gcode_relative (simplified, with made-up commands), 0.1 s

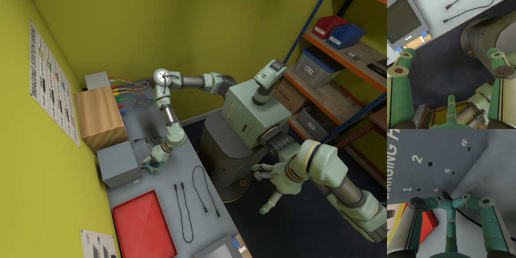R 597 -54 844, 72 0 -70, -70 -1 -72, 1, tips 0 -6 131, 9 5 133, -8 4 133. L 270 336 1125, 0 0 -100, 0 -100 0, 142, tips 0 82 147, 71 -41 147, -71 -41 147. Base. Camera 630 328 1714, -34 -45 -82, -86 49 9

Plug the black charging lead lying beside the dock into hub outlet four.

T1 G91 G1 X1.4 Y0.1 Z0.4 A0.0 B0.0 C0.0 S0.0
